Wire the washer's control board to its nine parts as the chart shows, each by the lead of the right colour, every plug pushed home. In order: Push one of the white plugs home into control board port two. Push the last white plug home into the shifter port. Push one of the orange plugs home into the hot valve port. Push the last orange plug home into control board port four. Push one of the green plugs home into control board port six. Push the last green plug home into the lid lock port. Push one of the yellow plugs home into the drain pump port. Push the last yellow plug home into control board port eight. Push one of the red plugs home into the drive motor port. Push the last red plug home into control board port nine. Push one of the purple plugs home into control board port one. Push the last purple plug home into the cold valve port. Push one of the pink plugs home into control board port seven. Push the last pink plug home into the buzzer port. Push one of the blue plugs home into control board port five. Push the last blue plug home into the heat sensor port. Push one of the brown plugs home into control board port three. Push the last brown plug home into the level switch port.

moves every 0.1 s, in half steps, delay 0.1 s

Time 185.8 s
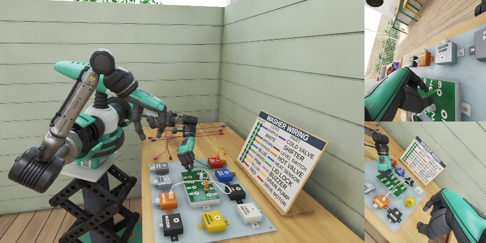C518 R480552385498600500591502541016t515525624i515568626m507543574r490540566l479539560e410569369 L509625464537591480557495582003t516466625i516442626m507455564r490457556l478459551e479600567

hold
hold
hold
hold
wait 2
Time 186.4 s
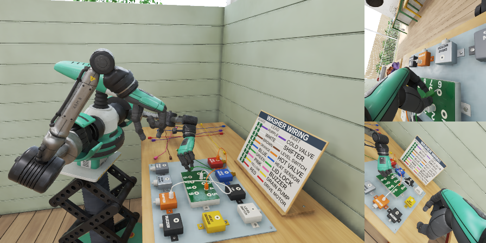C518 R480552385498600500591502541016t515525624i515568626m507543574r490540566l479539560e410569369 L509625464537591480557495582003t516466625i516442626m507455564r490457556l478459551e479600567

hold
hold
hold
hold
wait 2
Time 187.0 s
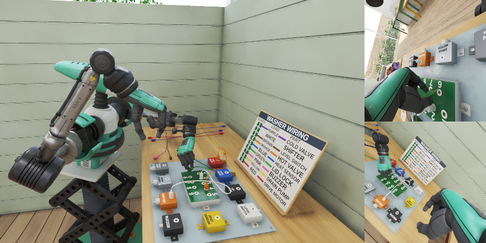C518 R480552385498600500591502541016t515525624i515568626m507543574r490540566l479539560e410569369 L509625464537591480557495582003t516466625i516442626m507455564r490457556l478459551e479600567

L500510498507504495500
L501518494512506490500
L502518492510504492500
L503510495
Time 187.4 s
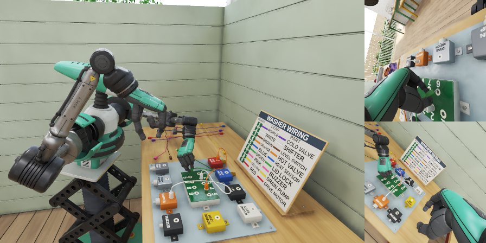C518 R480552385498600500591502541016t515525624i515568626m507543574r490540566l479539560e410569369 L509627463540590484559489580003t516466625i516441626m507455564r490457556l478459551e480599565

L503508495
L503506495
L501506496t502492497
L500504500
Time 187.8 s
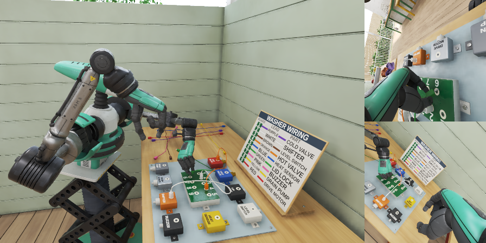C518 R480552385498600500591502541016t515525624i515568626m507543574r490540566l479539560e410569369 L510629462540590484559488580003t516466625i516441626m507455564r490457556l478459551e480600564

L495504503
L493500507
L490500508e500494510
L491500506
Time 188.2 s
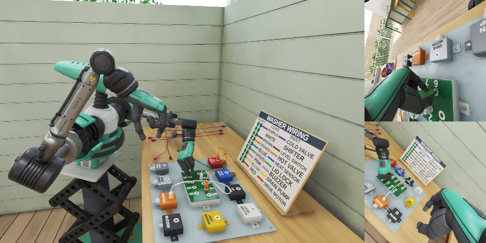C518 R480552385498600500591502541016t515525624i515568626m507543574r490540566l479539560e410569369 L509629463540590484559488580003t517466624i516441626m507455564r490457556l478459551e480600565

L493500503
hold
hold
L500494502
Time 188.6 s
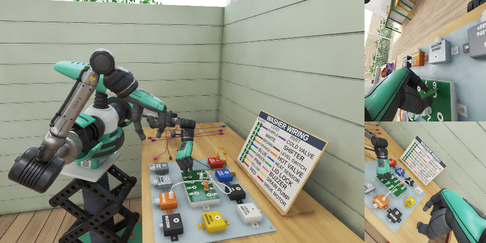C518 R480552385498600500591502541016t515525624i515568626m507543574r490540566l479539560e410570369 L508629463540590484559488580003t517466624i516441626m507455564r490457556l478459551e480599566

L500490502
L500486500
L500484498
L502484498t500493498i501508497
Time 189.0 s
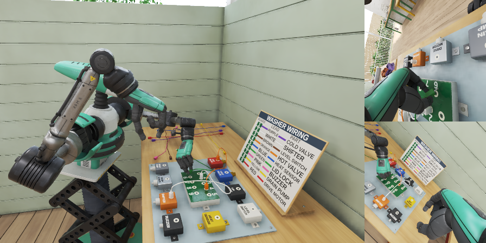C518 R480552385498600500591502541016t515525624i515568626m507543574r490540566l479539560e410570369 L508627463540590484559488580003t517466624i516441626m507455564r490457556l478459551e480598566

L502486498
hold
hold
L500498500
